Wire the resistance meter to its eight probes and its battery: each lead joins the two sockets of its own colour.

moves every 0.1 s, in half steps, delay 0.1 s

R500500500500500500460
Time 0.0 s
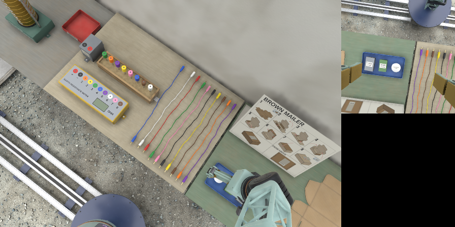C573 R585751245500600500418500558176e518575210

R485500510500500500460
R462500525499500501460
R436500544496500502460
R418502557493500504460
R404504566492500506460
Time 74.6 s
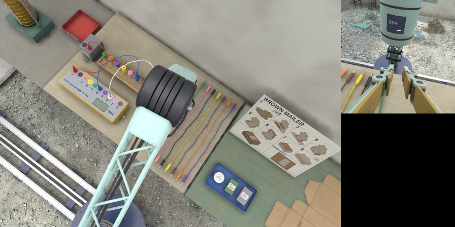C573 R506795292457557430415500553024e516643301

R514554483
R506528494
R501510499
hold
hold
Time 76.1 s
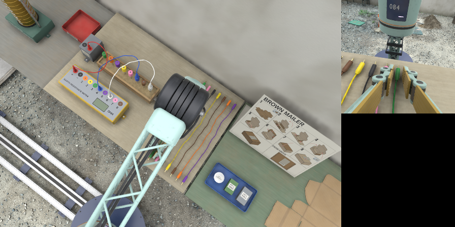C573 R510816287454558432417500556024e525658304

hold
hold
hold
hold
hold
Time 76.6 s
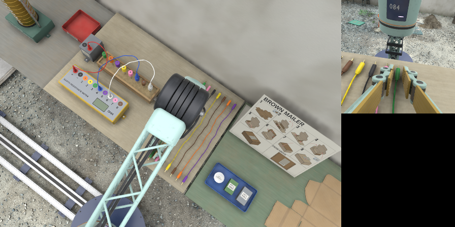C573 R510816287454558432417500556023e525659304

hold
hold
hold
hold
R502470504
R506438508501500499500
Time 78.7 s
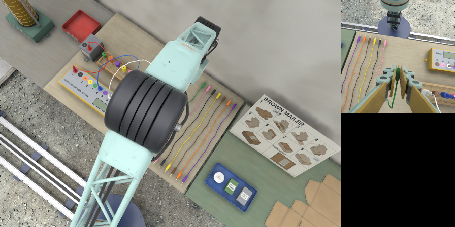C573 R527751341477591465417501556010e502609283

R514478616531502480500
R498482617532500481500
R478486618534500480500
R451488611534500480500
R431490603532500478500
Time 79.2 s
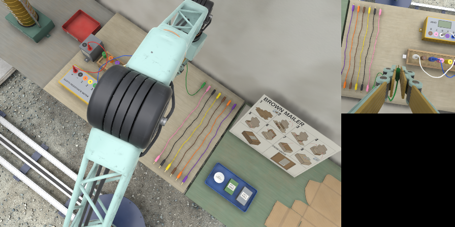C573 R528745371492599488418501557010e494607284

R414494592532500478500
R401496583532500481500
R390498572531500482500
R384498566529500484500
R380500562528500485500
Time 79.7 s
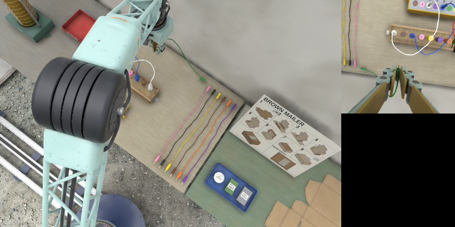C573 R507743394510599512418502558010e474600284

R378504560527498484500
R378506558525498485500
R378508558524498487500
R377514553522500488500
R375520546521500490500
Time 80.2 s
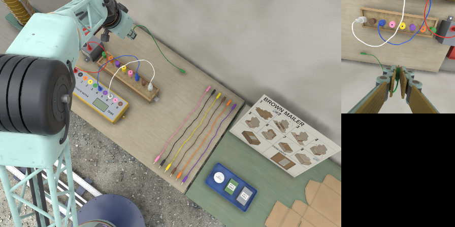C573 R477744409524591532418501558010e452598285

R373532534520498488500
R377546518518498490500
R393572502513498493500
R415594490510500496500
R445612488
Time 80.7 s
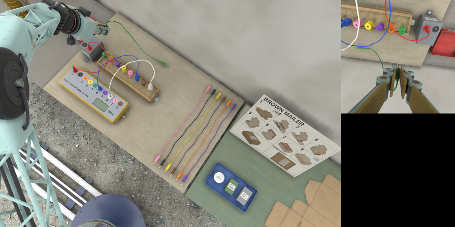C573 R446753417533583545419501558010e431605291

R466614492501498501500
R484604496
R490586493
R480552469
R462522444
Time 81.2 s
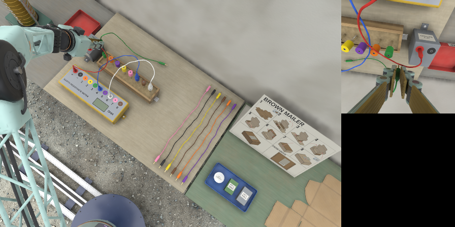C573 R438780415534582547418500558010e423619302

R452506429
R453510433
R471530455
R490540479
R508518500
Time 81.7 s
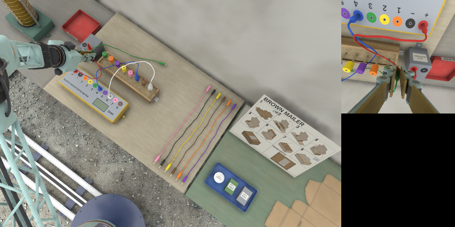C573 R427785401533581548418499557010e415617298

R517474508
R521446509
R529452514
R548466516
R563474516
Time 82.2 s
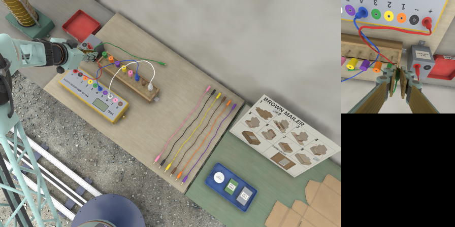C573 R432781402533582547418500558010e419614297

R550488512
R520496505
hold
hold
R499500499
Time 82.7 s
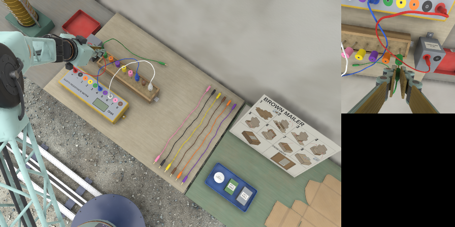C573 R441777404533582547418500557010e425612296

hold
hold
hold
R500506500
R500512500
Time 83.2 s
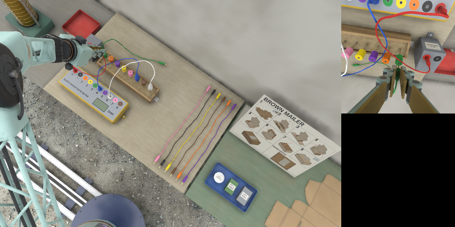C573 R441777404533582547418500558010e425612296

R500518500
R500520500
R500522500
R500524500
R500528500
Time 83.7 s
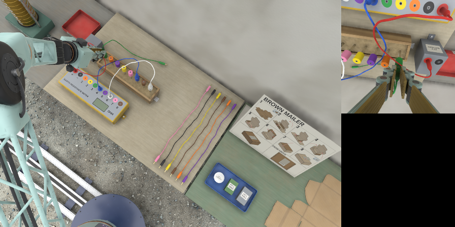C573 R441782404533582547418500558010e424615298

R500528500
hold
hold
R501506499
R501498499
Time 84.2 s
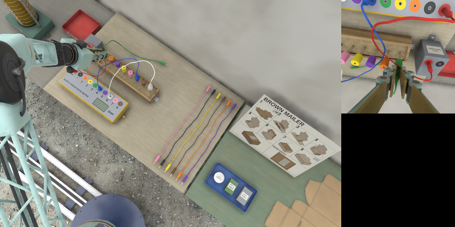C573 R441783404534581548418500558010e424617300

R501496499
R500496500
hold
R500496500
R500496500501500499510
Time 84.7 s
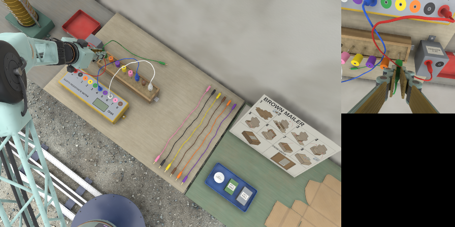C573 R441783404533582546418500558010e425616299

R500498500503500500507
R500500500
R500500500500500500500
R497500497
R496490493
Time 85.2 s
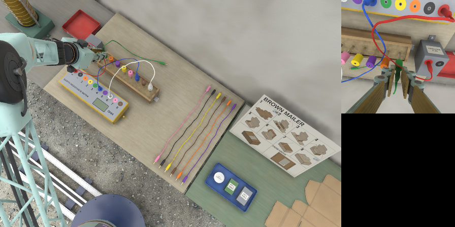C573 R441783404533582547418500558018e425616300

R491478486
R484460476
R481444468500500500506
R487424465500506500500
R502412469499512501500
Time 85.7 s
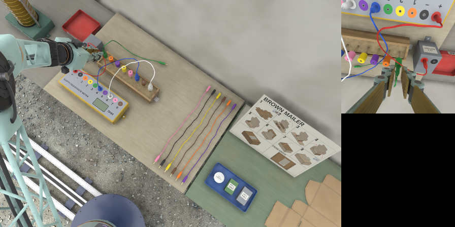C573 R437774399533581548418499558021e423609294

R534406480496520502500
R566406494496526502500
R595430514496534504500
R611456526497538503500
R621486536497540503500
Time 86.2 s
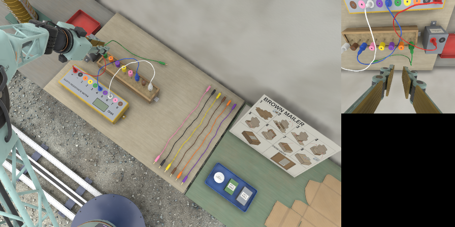C573 R451752397540583539432498574024e429597282

R622500540497544503500
R625508543499546501500
R624518544499546501500
R620528543500546500500
R618538541500546500500
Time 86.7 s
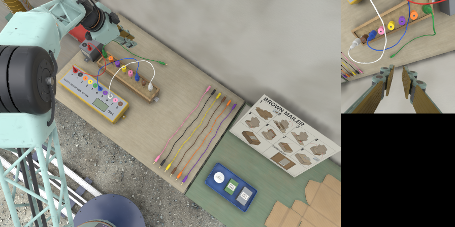C573 R482753407547586519465499594024e443608294

R613556539501544501500
R605572535501542501500
R591590526501540499500
R575606520501538499500
R557618510501534499500
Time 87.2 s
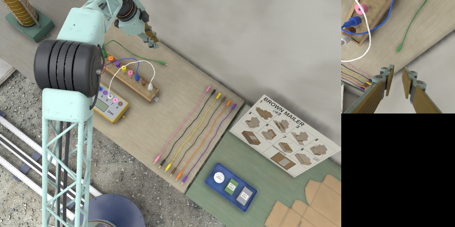C573 R508770415547588498504500600024e458633313

R540622505501530499500
R524622498503522500500
R515614495503516500500
R511590494
R506568497
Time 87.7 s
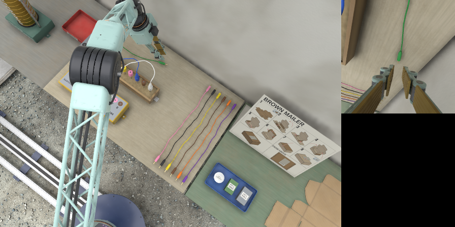C573 R517800415544589486527501596024e466662326

R503536497
R501514499
R500500500
hold
hold
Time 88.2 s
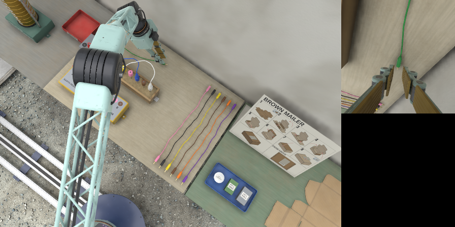C573 R517807415545588488526500597024e467667327

hold
R499514501501506499500
R496528502501512499500
R496540502
R497536500
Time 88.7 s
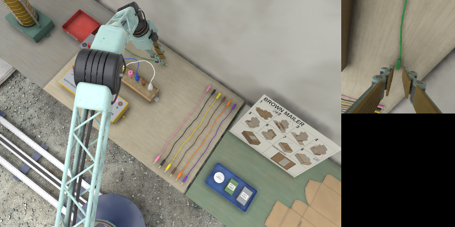C573 R517810415545588486531499595024e467670328

R500526500
R500516500500500500500
R500508500
hold
hold
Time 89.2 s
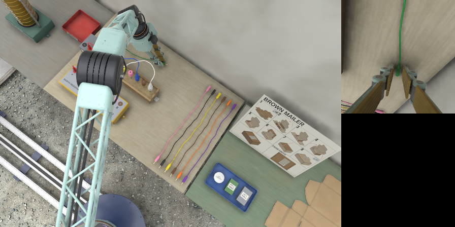C573 R517815415545588485532500595024e467675330

R500500500500500500476
hold
hold
hold
hold
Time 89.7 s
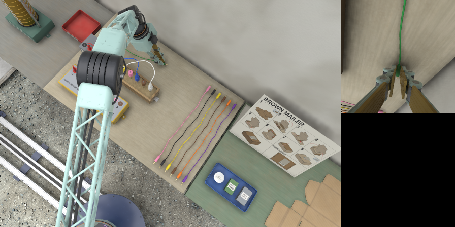C573 R517815415545588485532500595011e467675330

hold
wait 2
R497470497
R496438496496496499500
R490406493486488495500
R484398493472478492500
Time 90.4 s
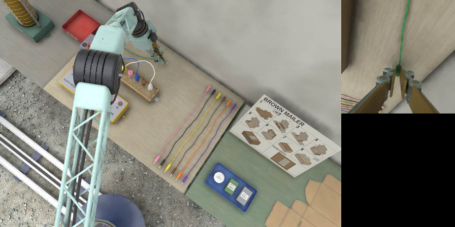C573 R516807414546588486529501596011e466671329

R474390492457468484500
R469382492447460480500
R462384491440454476500
R457388487436450472500
R444398480434446470500
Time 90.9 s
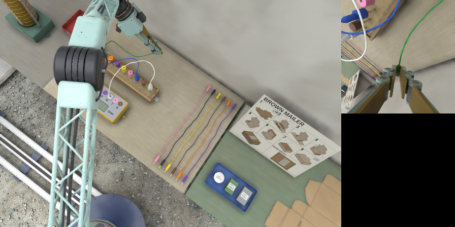C573 R509778412562573473497537593011e454666328

R432410473431446470500
R419426466431446470500
R410440464431446470500
R406452459433446472500
R407460458433448474500
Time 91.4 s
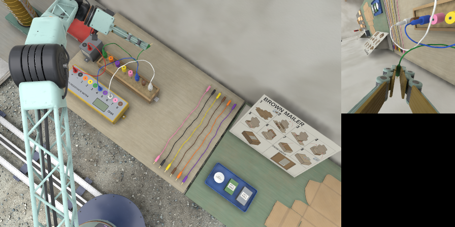C573 R490758405589540479474584549011e430660325

R410470458434450476500
R414474459436452477500
R417478459437454479500
R421480458439454480500
R421484455440454481500
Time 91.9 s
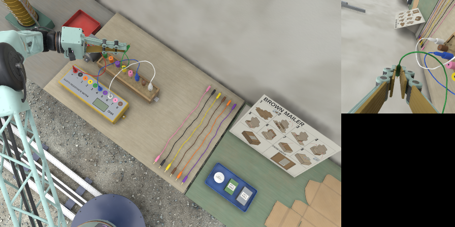C573 R468751394598516509486598484011e407648316

R424486452440454481500
R427490449440454481500
R428492445439454480500
R427498438439454480500
R428506434437452479500
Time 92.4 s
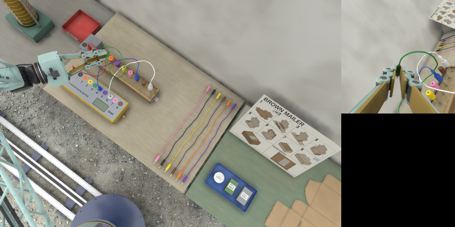C573 R448748381588512546522575438011e393631301

R429516426436450480500
R432526424433450480500
R435542426436452480500
R438560435440456481500
R450586452445460486500
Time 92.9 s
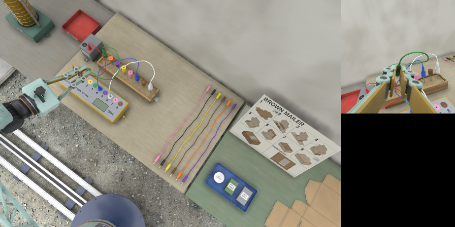C573 R430755362564530571565527429011e387614285

R464606468452466487500
R480622489465476494500
R492628503477484498500
R506618517
R518598528
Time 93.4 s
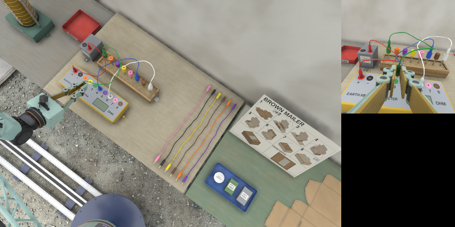C573 R423783357552546572581500442011e382623290

R528562540
R532530545
R522508532
hold
hold
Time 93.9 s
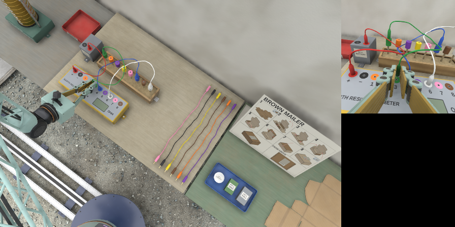C573 R429795366551547572582500442011e387637302

hold
R501506501
R501512501
R501518501
R500522500
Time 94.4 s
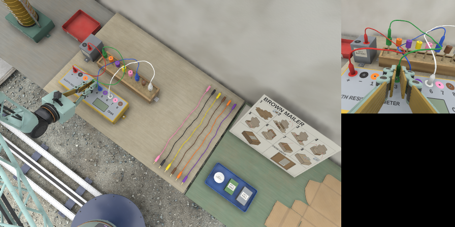C573 R429796366551547572582500442011e387637303

R500522500
R500524500
R500522500
R501524501
R501518501
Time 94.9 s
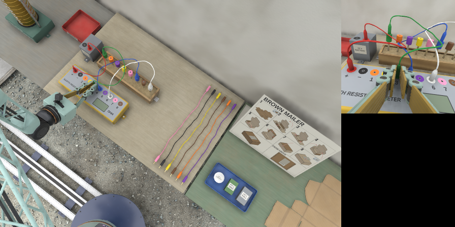C573 R429800366551546573582500442011e386643305

R501514501
R501506501
R501500501
R501498501
hold
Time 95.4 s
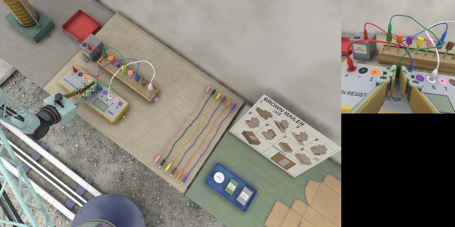C573 R429800366551547572582500442011e386643305

hold
R500500500501500499510
R500500500501500499507
R500500500500500500500
hold
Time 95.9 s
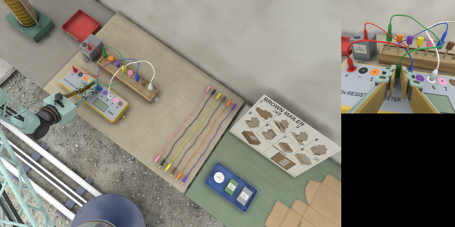C573 R429800366551547572582500442020e386642305

hold
hold
R497496494
R491490486
R481482471
R471474458
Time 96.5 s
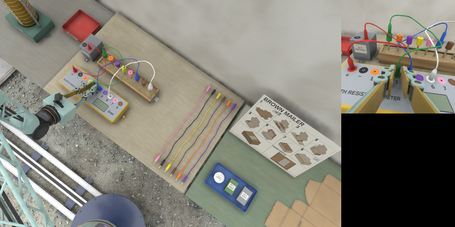C573 R428799365551547572582500442018e386641304

R466462443500506500506
R470452430500518500500
R493450424500534500500
R523454425501550501500
R549462428501562501500
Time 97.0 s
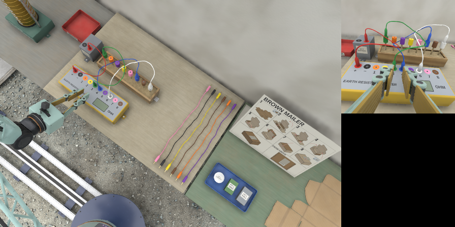C573 R422789350557547567575501434024e375631292

R561472434501570501500
R567484442500576503500
R572494448500580503500
R578496450500584503500
R581500453502586504500
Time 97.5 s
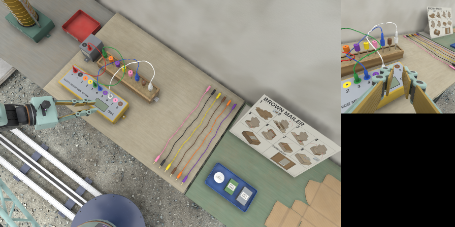C573 R437783333584549525526505404024e379626291

R583500454502588504500
R583502457502586504500
R580504460500582503500
R578504462501578501500
R574502463501572501500
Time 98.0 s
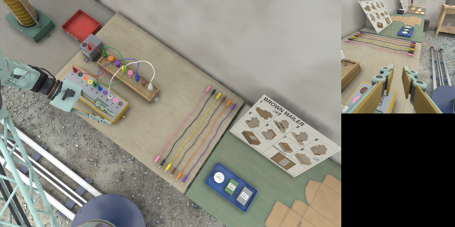C573 R457782321577552464455506411024e406631306

R573502465502568504500
R571502463502564504500
R571502463501562501500
R570502462501562501500
R570504462500560503500
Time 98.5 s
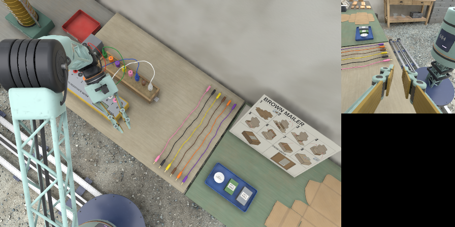C573 R476783312542555428412505453024e442634314

R570504459502558504500
R569506460503556503500
R568508458501556501500
R571514455500554503500
R571520452502554504500
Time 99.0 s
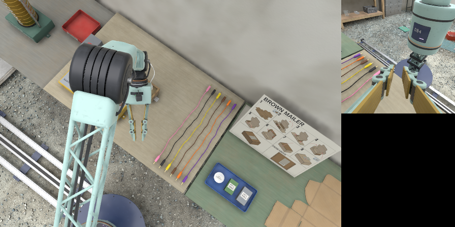C573 R493784301499557418400504504024e480636311

R571528449503552503500
R570536448501550501500
R565552449501546501500
R557570452501540501500
R543576461501528501500
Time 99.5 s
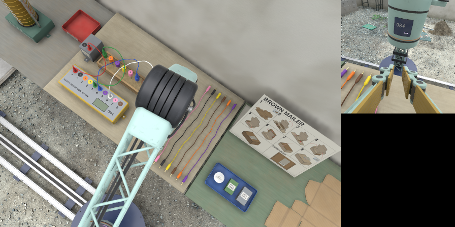C573 R511793288461557428412501548024e517641300

R526570473
R511548486
R503522494
hold
R500498500503498497500
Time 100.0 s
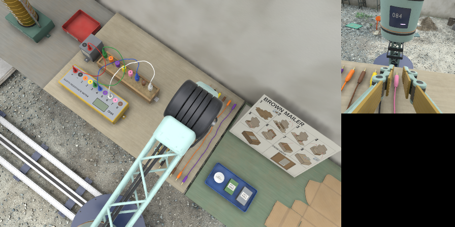C573 R518807282451556433419500559024e531653297

hold
hold
R500514503
R499528504501498499500
R499538504
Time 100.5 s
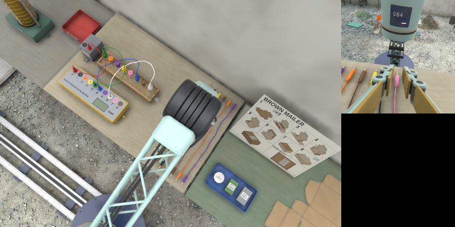C573 R518808282452557434419500558024e531652297

R499534501
R500526500
R500516500
R500506500
hold
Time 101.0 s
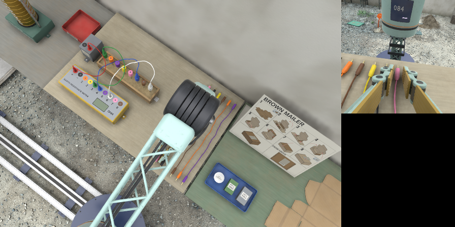C573 R517815282453557433418500558024e531658300

hold
R500500500500500500476
hold
hold
hold
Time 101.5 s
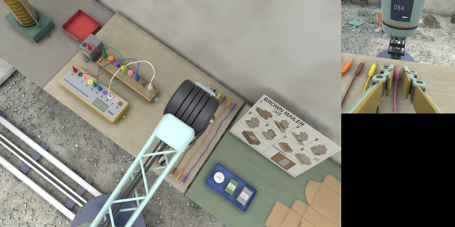C573 R517816282453558433418500558019e531658300

hold
hold
hold
hold
R503472503
R506440508501500499500
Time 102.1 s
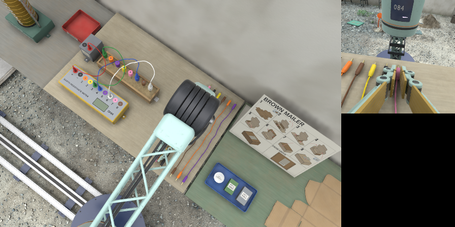C573 R517815282453558433418500558011e531658300

R508408521507500496500
R509394534513500493500
R512388553515500490500
R516390568518500487500
R517396580520500485500
